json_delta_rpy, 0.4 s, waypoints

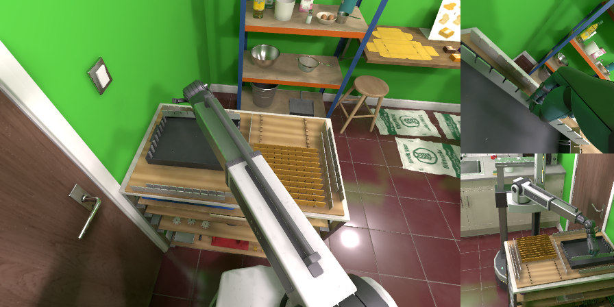R 734 439 978, 2 -3 -100, 99 12 1, 0, tips 15 41 122, 23 54 121, 7 53 123, -8 28 65, -17 31 57. Base. Head 10 53. Camera 27 186 1669, 59 11 -80, 18 -98 0

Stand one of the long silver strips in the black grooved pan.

{"arm": {"position": {"x": 0.3, "y": 2.5, "z": -9.8}, "thumb": {"thumb_x": 1.8, "thumb_y": 15.6, "thumb_z": -6.8}, "index": {"index_x": -0.8, "index_y": -6.0, "index_z": -2.7}, "middle": {"middle_x": -1.3, "middle_y": -7.9, "middle_z": -4.7}, "ring": {"ring_x": -0.2, "ring_y": 0.1, "ring_z": -1.2}, "little": {"little_x": 0.6, "little_y": 0.0, "little_z": 0.4}}}
